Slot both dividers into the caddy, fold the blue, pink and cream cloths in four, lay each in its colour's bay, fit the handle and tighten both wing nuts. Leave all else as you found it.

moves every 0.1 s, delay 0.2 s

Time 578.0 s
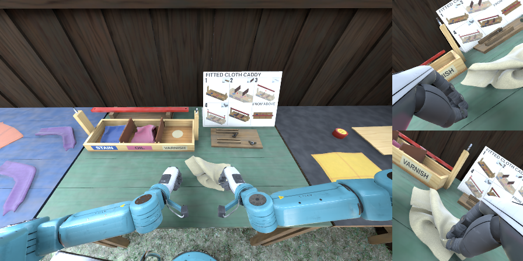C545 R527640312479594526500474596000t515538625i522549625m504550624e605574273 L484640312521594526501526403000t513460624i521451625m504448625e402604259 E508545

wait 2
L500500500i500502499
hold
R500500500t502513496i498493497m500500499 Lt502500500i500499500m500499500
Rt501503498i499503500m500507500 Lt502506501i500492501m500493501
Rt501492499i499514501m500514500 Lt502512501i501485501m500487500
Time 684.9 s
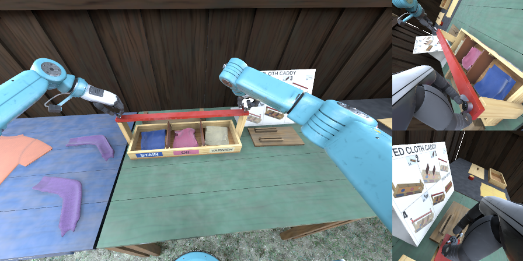C545 R555593378497594534599500510014t517527624i515567626m506544574e578557307 L418594366492595531403499476011t515472624i516434625m506457571e392553280 E495545

R501494503493451496500e538490483 L500494503493452493500m500500502
R501493503492449493500t498501500e530487486 L500493503493449490500m500500502
R500493503492447490500t499502500i500498500e521488489 L499494503493447486500t500498500i500502500
R498496503493444486500t500506499i501494499m500500499e513491493 L498497503496445483500t500494499i500505499m500499500
R497497503496443483500t500501500i500498500m499500500e508492496 L497499501499443481500t500498500i500502500m500499501
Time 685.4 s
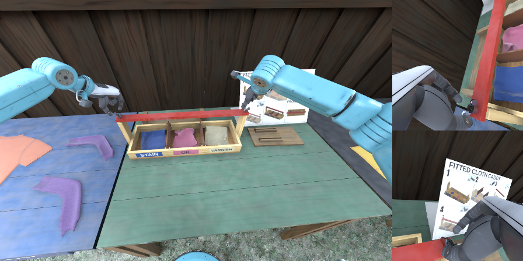C545 R556590378484598512555499584015t515525625i515568626m506544574e599553299 L418590367484598508457500410015t515474624i515432625m506457574e386548276 E495545

R496499501500442481500t500501500m500500501 L497500499502442480500t501494499i501506499m500500499
R497499500504443481500m500500501 L498500498506442481500t501488497i501512497m500500497
R498500498507444484500 L499501497509444485500t500502500i499499500m500500501
R499501497509446487500 L500501497510446489500m500500502
R501501498509448491500 L501501498509447493500t499508502m500500502e523505519
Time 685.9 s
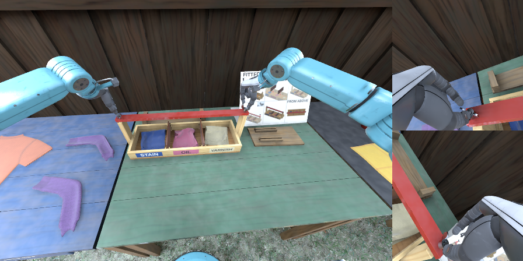C545 R555589378511599506455500589012t515528625i515566626m506543575e604550296 L418590366514599510556500417000t516464622i516442623m506457572e388549277 E495545

R502501498509449494500 L503501498508448496500
R502501498507450496500 L504500499505450499500
R503501499505451498500 L504501499502451500500
R502501500503454500500 L504503500500454500500
R501508500501470500500 L503510500499471500500e538499517
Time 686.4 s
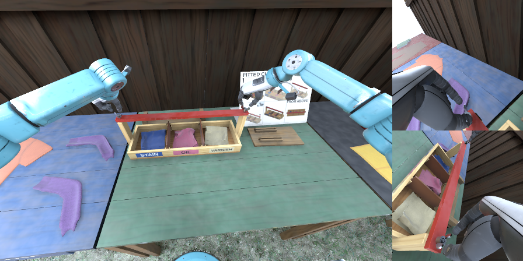C545 R555590378506595532401500517012t515528625i515566626m506543575e604553296 L418590367501594534600500497012t515472624i515435625m506456574e401552287 E495545

R499515500 L502516499499489500500
R499512499500498499500 L499512499
hold
hold
L501500500
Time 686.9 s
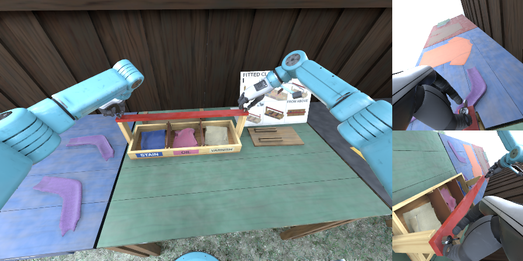C545 R555594378494594533402500481012t515528625i515566626m506543575e595554301 L418594366489594532595500532012t515472624i515435625m506456574e416553295 E495545

R500500500
hold
R500500501500511500500 L499500500500510500500
R499501501499530500500e528500484 L498501500500529500500
R498500500498543500500 L496501500500544500500
R497499500496547502500 L496500500497548500500e451498471
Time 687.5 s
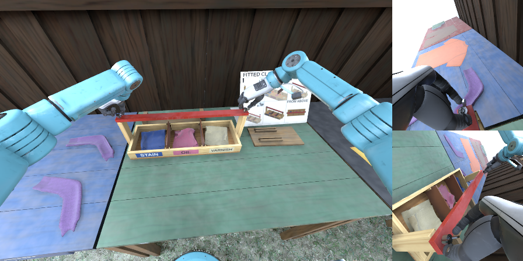C546 R555594378498594533400501493012t515528625i515566626m506543575e596554300 L418594366493594533598500521012t515472624i515435625m506456574e414554293 E495545

R497499502494548504500 L497499501495548501500e460492474
R498500503492550507500e500500500 L498499502492550504500
R499499503491553510500 L499499502490554507500
R501499503491556514500i500499499 L500499503490556510500
R502499502493557517500 L500499503492557514500
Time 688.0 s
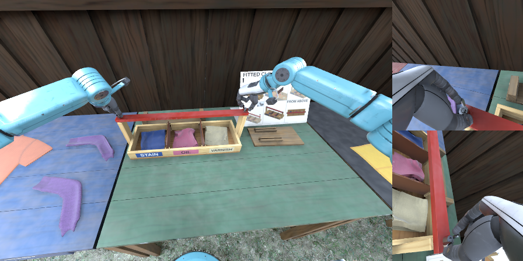C545 R555595378515598515431500573013t514527625i515566626m506543575e605552295 L418595367514597519578501437012t516473625i515434625m506456574e392552281 E495545

R502500501496558519500 L501498502494558517500t498499500
R503500499500558520500t502502499i499500500 L502499501498558519500
R502500498504557518500 L502499500502557518500
R501500497506555515500 L501499499505554516500t497499499e495498495
R499501497507552512500t503502500 L499500498506552513500
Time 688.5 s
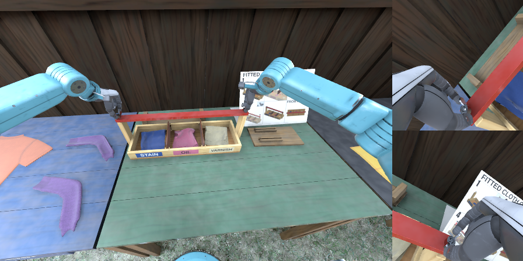C545 R556595378488599504528499596012t514527624i515565625m506544575e602555297 L418595367492600502485501401012t516472625i515434625m506456574e387550277 E495545

R498501497507550507500e472503515 L498500498507550510500
R498501498506550504500 L498500498508549506500t497500500
R497500499505548502500t503501500 L498500499506547503500t497500500
R496501499502546500500e448498518 L497500500504545502500
R497500499499543500500t504498500i500502500e446491516 L498500501502542500500t498503500i501498500
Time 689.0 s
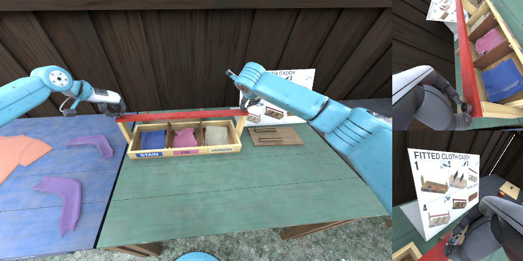C545 R556594378488594531594500535011t514528624i515565625m506544575e591559302 L418594366485595527412500453011t515472624i515434625m506456574e386551275 E495545

R499498499499516499500t504497500i500503500 L500498501501516499500
R501497499499482499500 L502496501499482500500t499503500
R504496499499462500500t502498500e548499487 L503494499498461500500i500499500
R504495499497455499500t499499500e550495484 L504493500496455498500t501500500i499500500
R502495501494452498500t497500500e544493483 L502493503494453495500t502500500
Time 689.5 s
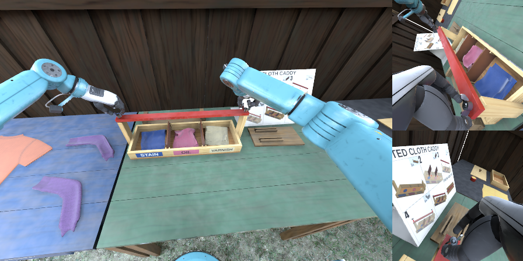C545 R555593378496594534599500513015t518526624i515568625m506544575e579558306 L418594367490594531404499473016t513475624i516432625m506456574e391552280 E495545

R501495503492450495500e536492484 L501494504493451492500
R501494503492448492500e528490487 L500494503493449489500
R499494503492446489500t499500500e519489490 L499494502494447486500e504499505
R498496503493444485500t500506499i501495499m500500499e511490494 L498497502496444482500t501494499i501505499m500500499e504503504
R497498502496443482500t500501500i500500501e507492496 L496500501499443480500t500499500i500501500m499500500
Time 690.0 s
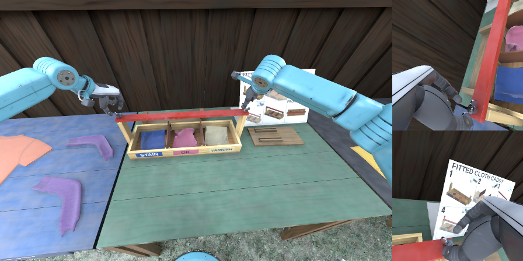C545 R556590378484598511551499586015t515526624i515568625m506544575e600554299 L418590367485599507461500408016t515475624i515432625m506457574e386547276 E495545

R497499501500443481500t500504500i500497500 L496501499503442480500t500496499i500503499m499500500
R497500499504443482500t501512497i501488497m500500498 L498500498507442483500t501488497i502512497m500500498
R498500498507443485500t500499500i500498499m500500501 L499500497509443486500t500501500i500499500m500500501
R500501497509445488500i500503501m500500501 L501500497510444489500t501494499i501505499m501500499
R501501497510447491500t499493502i499507502 L502501497509446494500t499506502i498494502m500500501e525505520
